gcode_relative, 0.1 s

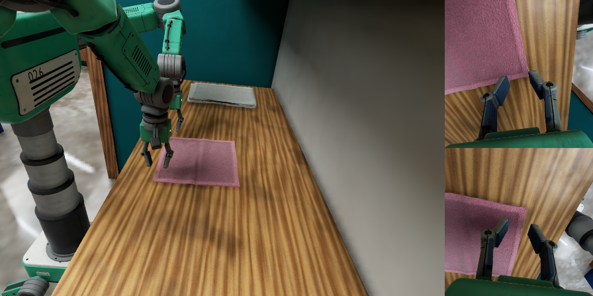R 421 -113 58, -1 1 -100, -100 0 1, 36. L 421 100 59, 0 0 -100, -100 0 0, 35. Base. Camera 573 -703 506, 4 84 -54, 100 1 10

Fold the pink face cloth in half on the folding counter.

T1 G91 G1 X0.5 Y-1.6 Z-0.2
